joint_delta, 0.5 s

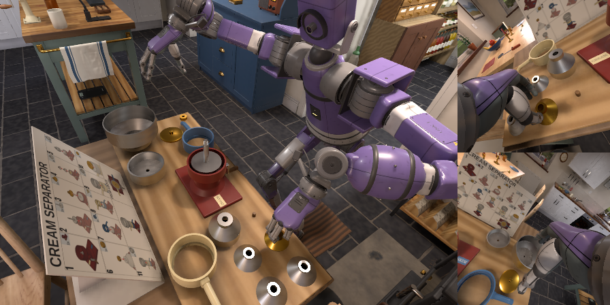R joints 137 56 -71 107 76 -95 52, 542 -234 299, 1 0 -100, 100 -9 1, 96, tips 15 -12 123, 21 106 124, 4 106 125, -13 107 122. L joints 118 81 -93 132 51 -69 68, 468 297 72, 0 0 -100, -99 -17 0, 40, tips 15 -19 124, 24 -75 125, 6 -75 125, -10 -40 66. Torso joints 337. Base. Camera 788 495 667, -41 -60 -69, -84 54 4

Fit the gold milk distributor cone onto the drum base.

Rt500500500i500500500m500500500r500500500 L473495488493464521517501t500500500i500500500m500500500r500500500 B500500500
